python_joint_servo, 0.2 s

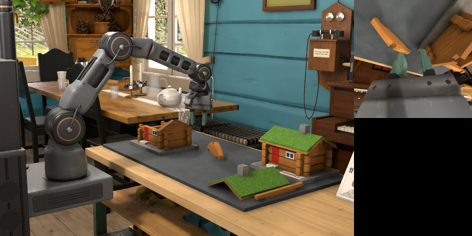R joints 8 29 84 4 65 -50, 571 -60 142, 4 6 -100, -65 76 2, 34. Torso joints 447. Base. Camera -503 -1430 487, 57 80 -19, 82 -58 0
arm.servo_j([0.140, 0.505, 1.465, 0.071, 1.136, -0.875])
arm.gripper.move(0.034)
torso.move(0.447)
base.move(0.000, 0.000, 0.000)

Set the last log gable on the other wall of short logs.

arm.servo_j([0.183, 0.631, 1.325, 0.031, 1.174, -1.163])
